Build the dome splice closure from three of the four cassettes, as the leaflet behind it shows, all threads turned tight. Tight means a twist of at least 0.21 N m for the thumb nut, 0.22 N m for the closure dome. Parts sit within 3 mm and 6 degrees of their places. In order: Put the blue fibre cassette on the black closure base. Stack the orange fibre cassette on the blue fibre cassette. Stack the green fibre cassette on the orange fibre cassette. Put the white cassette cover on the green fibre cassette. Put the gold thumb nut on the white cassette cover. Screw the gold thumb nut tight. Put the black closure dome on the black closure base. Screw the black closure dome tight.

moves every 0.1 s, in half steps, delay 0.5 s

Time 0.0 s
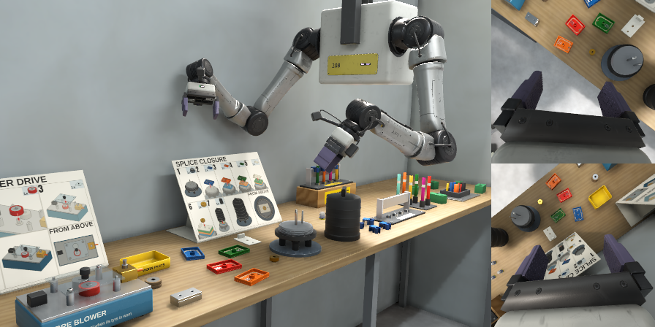C509 R461520643508582443405490472094e506528717 L553552569441581497530526592094e647542610

hold
B501500501
B504500504
B508500508
B512500512
B517500516
B521499519
B525499523
B529499527
B534498531
B538497535
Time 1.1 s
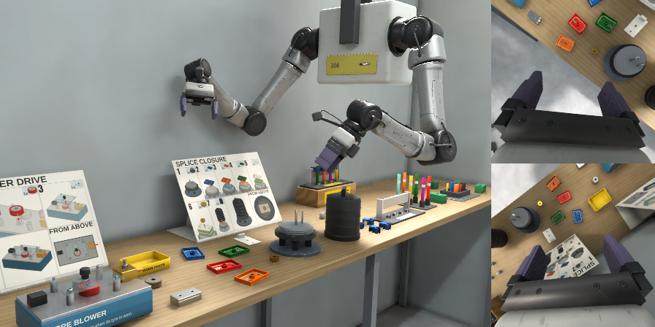C509 R460520639509582443405490470094e503528713 L553552566441581496528525593094e646542609

B542495538
B546493541
B550492543
B554490546
B557487549
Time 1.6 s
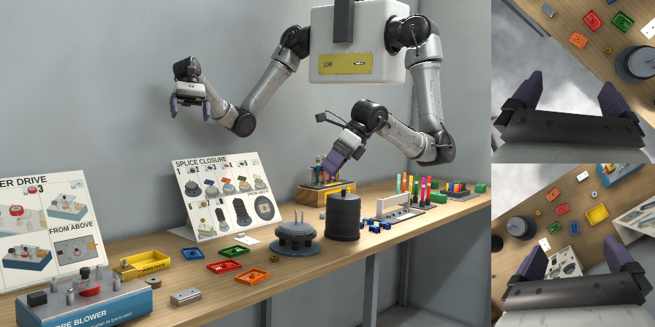C509 R455520616514582444408490462094e491528694 L554552553442581490520526595094e643542603

B560484551
B563481553
B565478555
B566474557
B567470558
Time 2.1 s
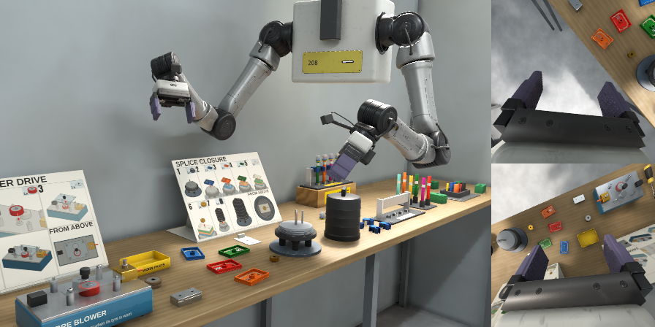C509 R448520579522582447415490449094e472528661 L556552530444581482505526597094e636542594

B568467559
B568464559
B567460560
B565457560
B564454561
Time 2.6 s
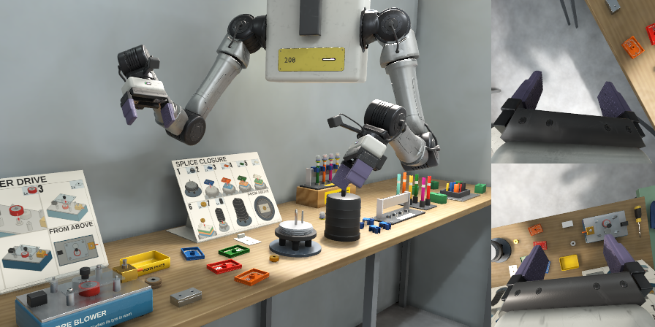C509 R441520531532582452426490433094e449528616 L556552504448581471486526596094e623542582

B561452561
B558450560
B554448559
B551447558
B548447557
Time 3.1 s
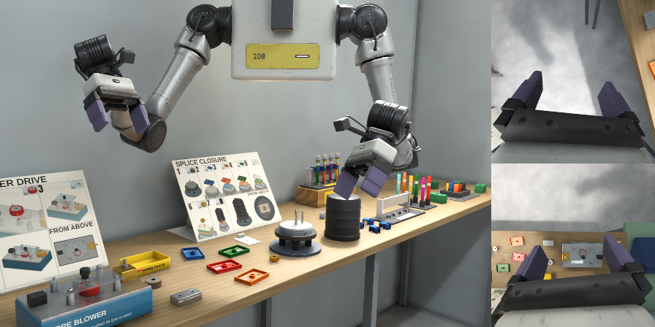C509 R438520482541582460443490419094e427528567 L555552480456581461466525591094e604542570

B544447555
B539447553
B535449551
B531451549
B527453547
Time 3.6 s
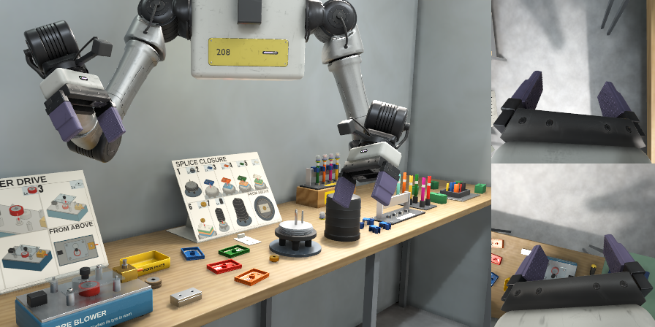C509 R438520438549582470461490408094e409528519 L553552462465581452448525581094e581542560

B524456544
B521459541
B517462537
B514465534
B512469531
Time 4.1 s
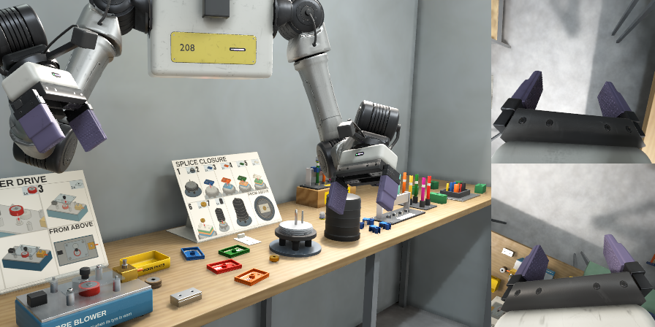C509 R442520406554582480479490403094e399528480 L551552451475581446433526570094e560542554

B510472527
B508476523
B507480520
B505484516
B503488512
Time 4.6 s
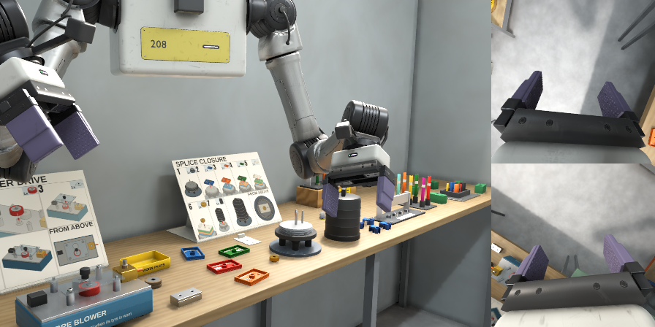C509 R447520389556582487493490401094e394528454 L549552448482581444424525560094e542542550

B502493508
B501497504
hold
hold
hold
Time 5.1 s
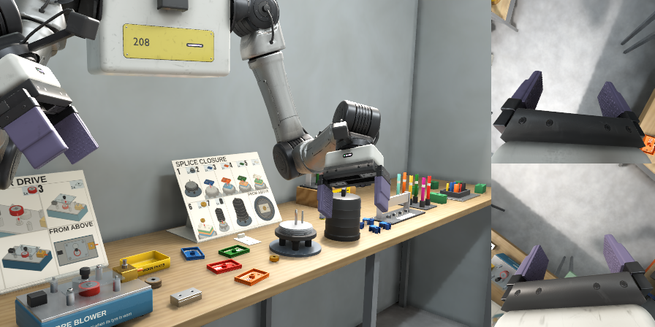C509 R451520378557582492502490401094e392528440 L547552447488581442419526553094e532542548

L494504508500504500484
L485510523500510502500
L472518544500518502500
L461524562502528504500
L450532579502534504500
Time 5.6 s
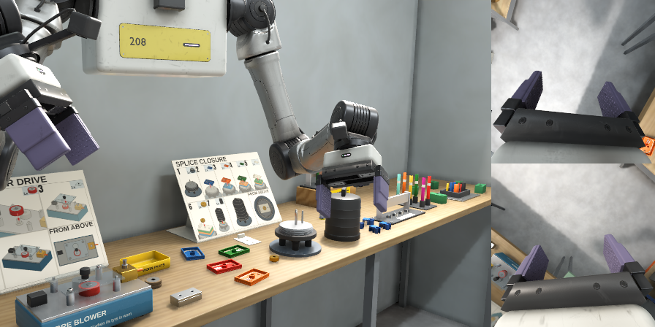C509 R452520377557582493503490401094e392528438 L547552447488581442418525552094e531542548

L444536587502538504500
L443538591502540504500
L443538591504540506500
L443538591504540506500
L443538591504540504500
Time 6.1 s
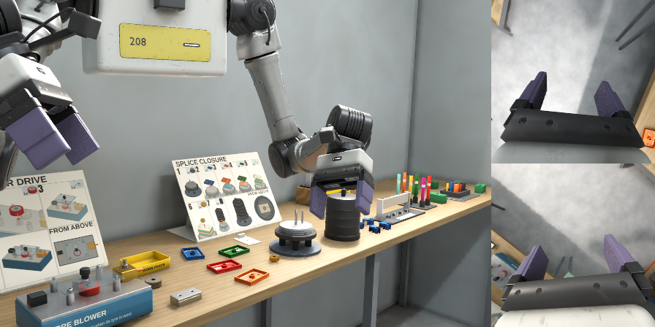C509 R452520377557582493503490401094e392528438 L541555455480581444425524562078e530542557

L445538593504540504500
L445538593504540504500
L445536593504540504500
L445536593504542504500
L447538593504542504500
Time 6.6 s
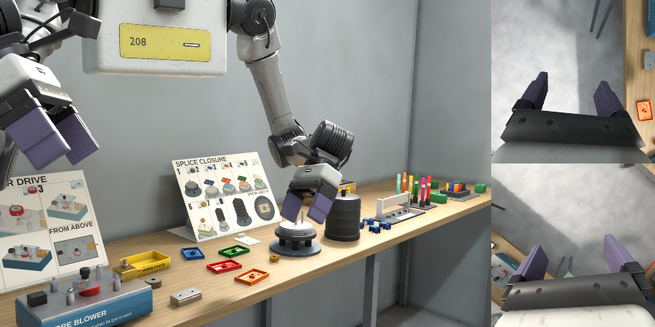C509 R452520377557582493503490401094e392528438 L528564476462581456447520582078e530538578

L447538593506540502500
L445538593506540502500
L447536593504540502500
L449536593504540502500
L449536593506540502500
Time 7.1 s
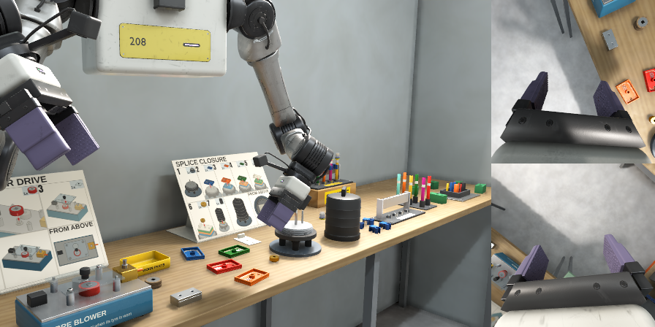C509 R452520377557582493503490401094e392528438 L512574502445581477483516597078e532530594

L449538593506540500500
L449538593506540500500
L449536593506540500500
L449536593506540500500
L451536593504540500500
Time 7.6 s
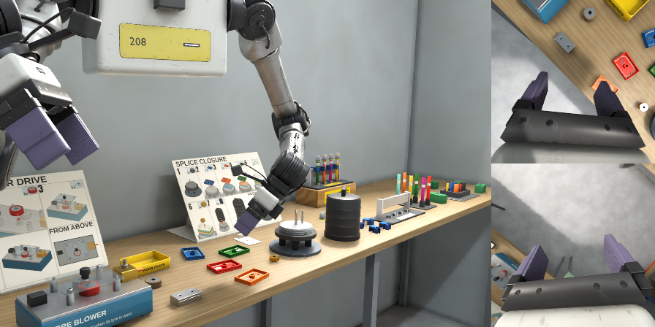C509 R452520377557582493503490401094e392528438 L498584527440580502519512597078e533523604

L451536593504540500500
L451536591506538498500
L451536591506538498500
L451536591504540498500
L455536588504540498500
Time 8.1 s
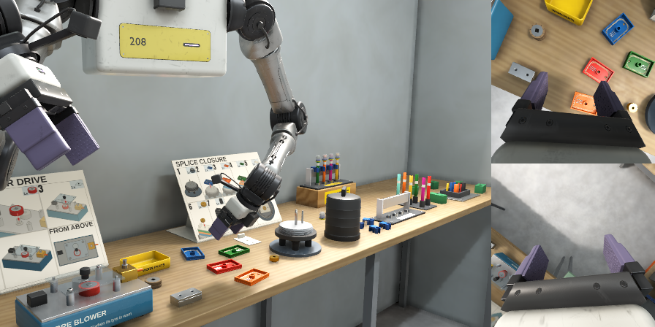C509 R452520377557582493503490401094e392528438 L484594551446580527552507585078e532521608

L456532582504536498500
L460528574504532498500
L469524562502528498500
L474520547502522498500
L484512531502514498500
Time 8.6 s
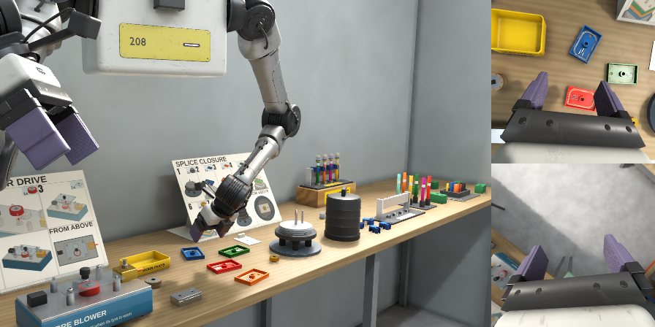C509 R452520377557582493503490401094e392528438 L471604575460579547579503561078e526521610

L489506519502508500500
L496504508
L500502502500502500500
hold
hold
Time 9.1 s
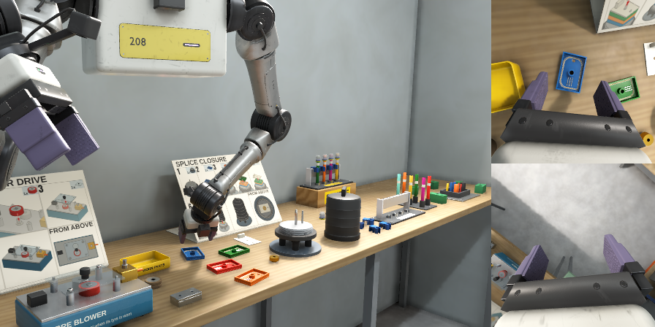C509 R452520377557582493503490401094e392528438 L462611593476578558593501538078e518524610

hold
hold
hold
L500508502
L498516506
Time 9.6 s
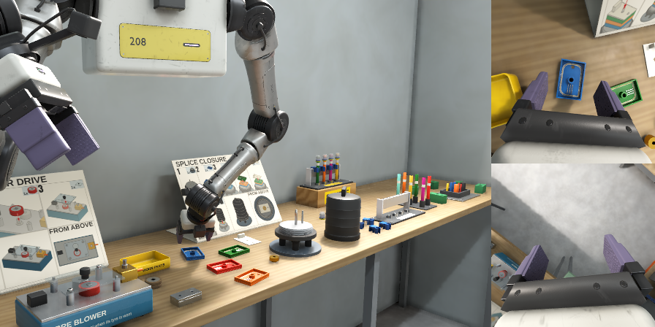C509 R452520377557582493503490401094e392528438 L460612595479578559594500534078e517524610

L496530508
L497540510500498500500
L498542506
L500536504
L500526500
L500516500
hold
L500502500
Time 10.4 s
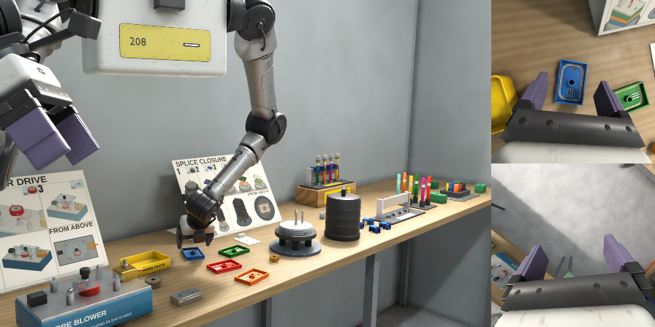C509 R452520377557582493503490401094e392528438 L460616597479577559594500534078e515526608

L498500500500500500472
hold
hold
L500500500
hold
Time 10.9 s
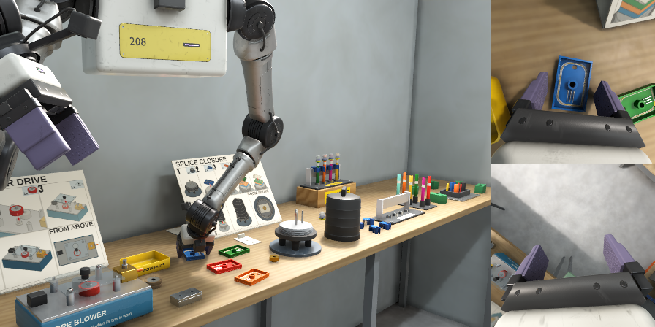C509 R452520377557582493503490401094e392528438 L460624597478577559594500534078e513528606

hold
hold
hold
hold
L500500500500500500494
hold
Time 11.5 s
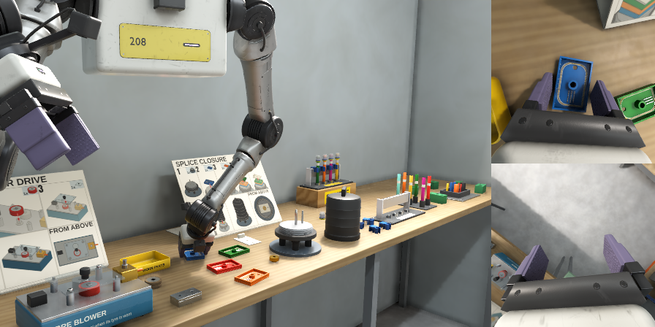C509 R452520377557582493503490401094e392528438 L460624597478577559594500534060e512528606

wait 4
L502490500
L504474500500502500500
L514452503500508500500
L526436509500516500500
L545428512500526500500
L559426515500534500500
L569430518500538500500
L573436520502538500500
